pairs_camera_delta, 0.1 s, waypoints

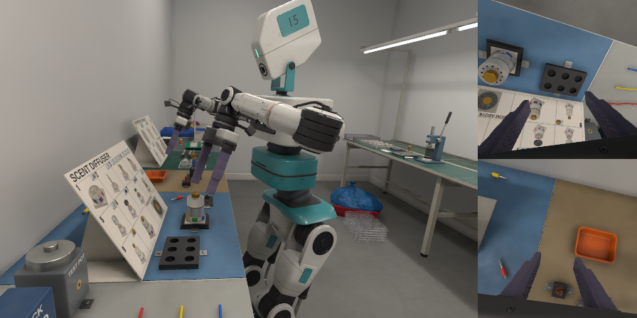R -318 -40 1252, -41 90 14, -19 -24 95, 60. L -102 72 786, -34 94 0, 51 19 -84, 100. Base. Camera 449, 5 -97 -24

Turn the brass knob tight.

done
